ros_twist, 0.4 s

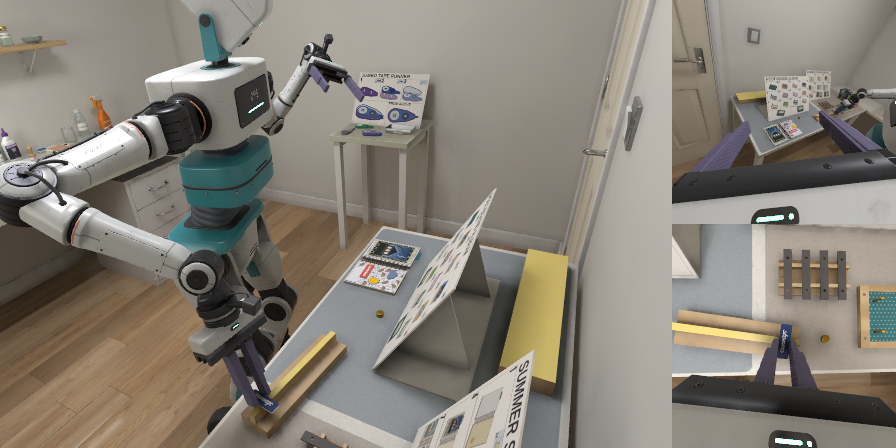R 311 -551 59, 28 -13 -95, -40 -91 1, 20. L 314 314 416, 55 -76 -36, -66 -65 37, 128. Base. Camera 605 -1027 704, -22 85 -49, 97 22 -6

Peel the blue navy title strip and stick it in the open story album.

right_twist: {linear: {x: 0.022, y: 0.092, z: 0.066}, angular: {x: 0.00, y: -0.01, z: 0.33}}
right_gripper: {position: 0.016}
left_twist: {linear: {x: 0.000, y: 0.000, z: 0.000}, angular: {x: 0.00, y: 0.00, z: 0.00}}
left_gripper: {position: 0.128}
cmd_vel: {linear: {x: 0.000, y: 0.000}, angular: {z: 0.000}}
